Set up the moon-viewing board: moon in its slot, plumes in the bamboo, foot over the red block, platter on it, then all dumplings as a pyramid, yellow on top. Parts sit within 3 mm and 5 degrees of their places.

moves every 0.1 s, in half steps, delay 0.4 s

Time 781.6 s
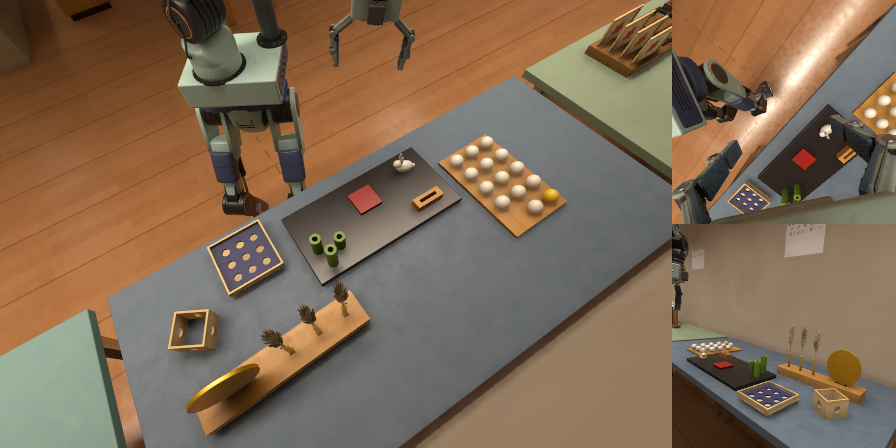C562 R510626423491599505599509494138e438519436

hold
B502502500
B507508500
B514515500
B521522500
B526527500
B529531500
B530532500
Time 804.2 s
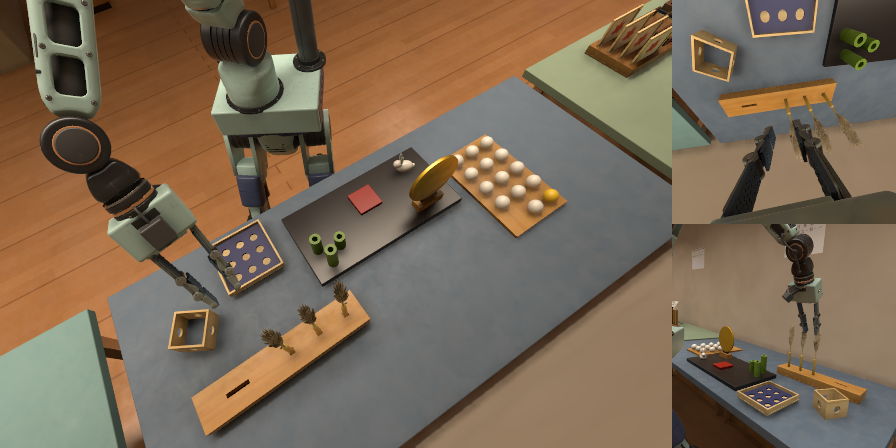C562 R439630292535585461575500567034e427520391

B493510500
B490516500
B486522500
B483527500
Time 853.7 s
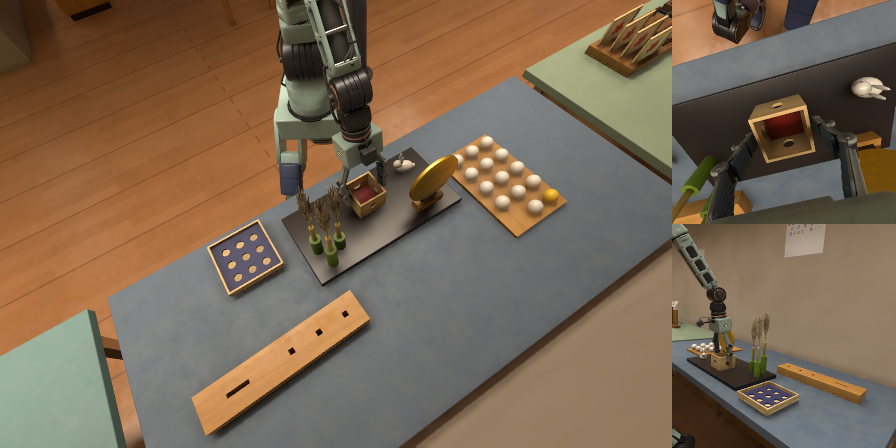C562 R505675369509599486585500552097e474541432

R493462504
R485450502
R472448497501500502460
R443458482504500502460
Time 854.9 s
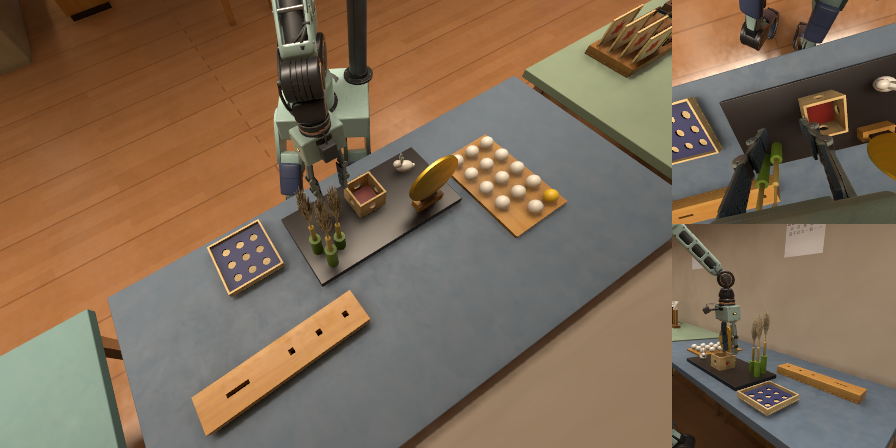C562 R482661361507599491585499552049e471541439

R417526448506500506500
R434530452
R453532459502500503500
R470532472
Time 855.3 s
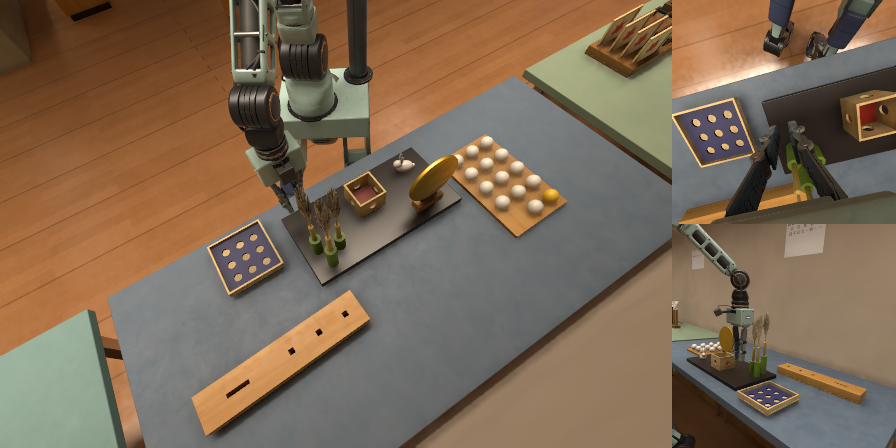C562 R459663352503600497585499553019e467542426

R485530484
R494522494
R499514498
R500506500
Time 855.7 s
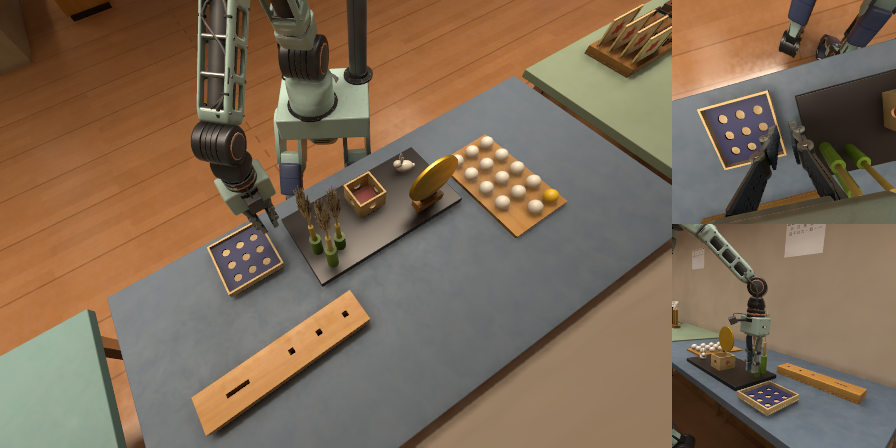C562 R444669342501600501585499553019e462547410

R500502500
hold
hold
hold
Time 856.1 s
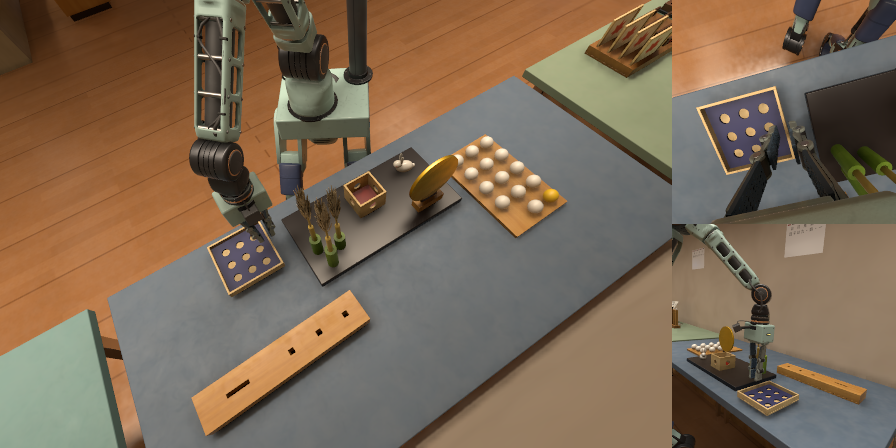C562 R442674340500600501585500553019e460549406

R503516498
R505532497499502498500
R503536498
R500530500
R500518500
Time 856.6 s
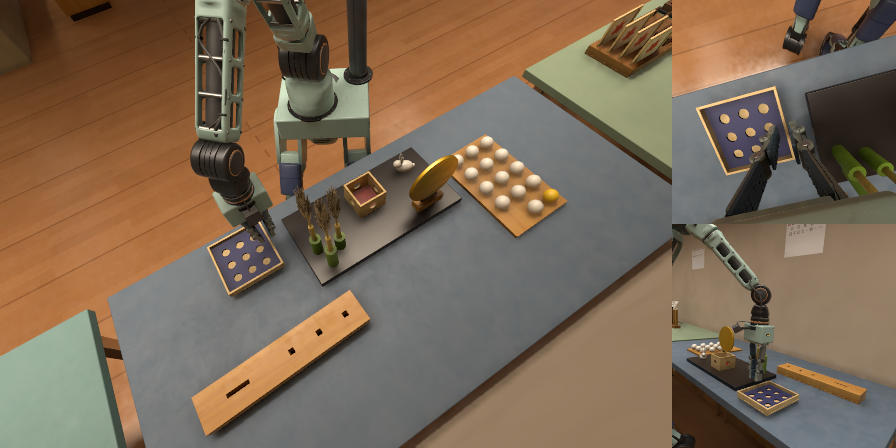C562 R442675340500600500585500553019e460549406

R500510500
hold
hold
R500498500498500501482
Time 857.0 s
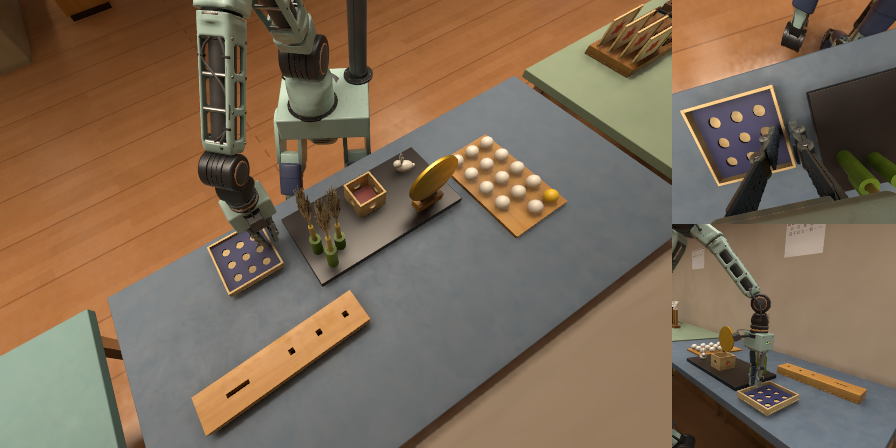C562 R443682340501600500586499552019e459551401

hold
R500500500
hold
hold
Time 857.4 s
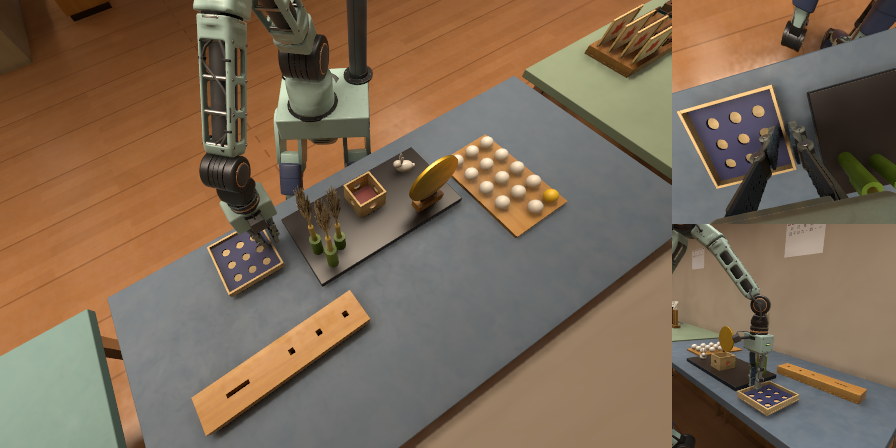C562 R443683340501600500586499552019e459552401

hold
R500498500
R500484500
R503466505
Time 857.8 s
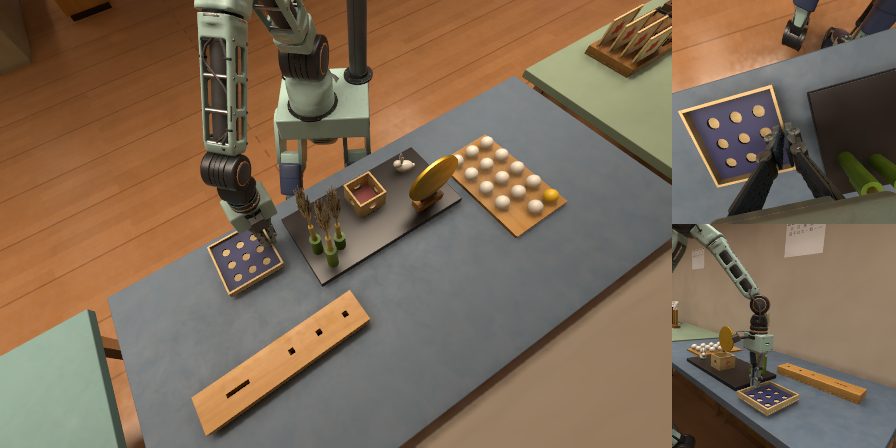C562 R443682340500600499586500552005e459551401

R521448525
R540438543
R557440559
R568448566
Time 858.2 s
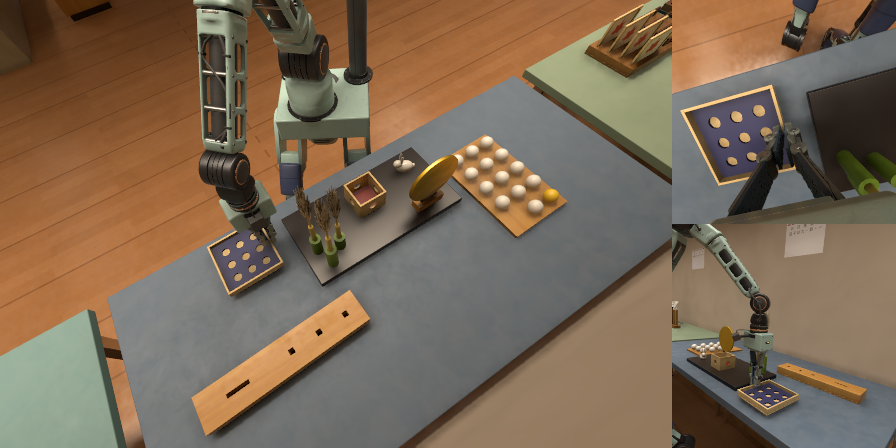C562 R443680340501600499586500552004e459551402

R579458564
R586468561
R592482555503498501500
R597492552
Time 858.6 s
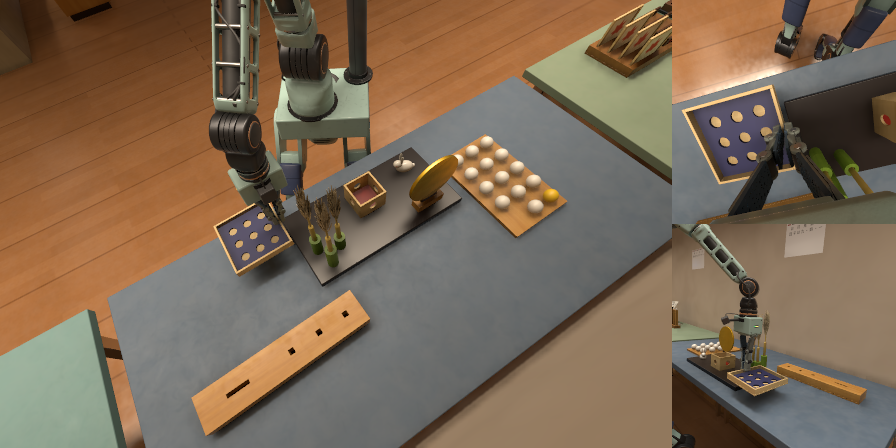C562 R452668350500600499586501552004e464545417

R593494557502500499500
R589490562
R594486554
R600482538
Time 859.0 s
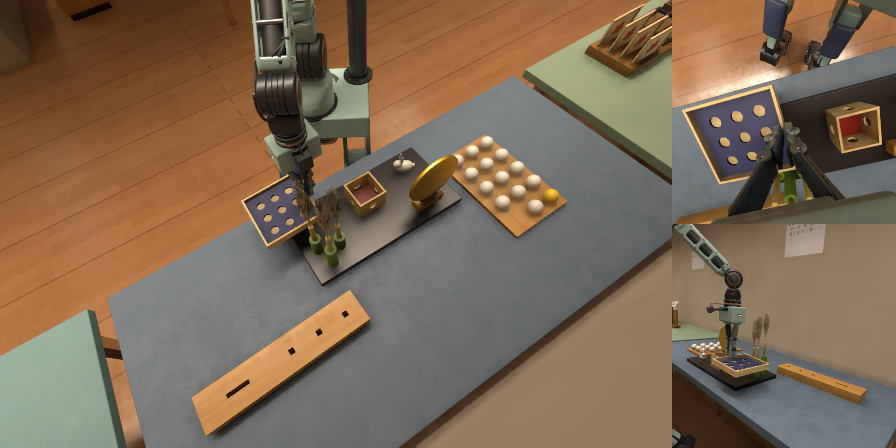C562 R472662363499600499585501552004e470541434

R606482525
R605482511
R595488503
R581496500
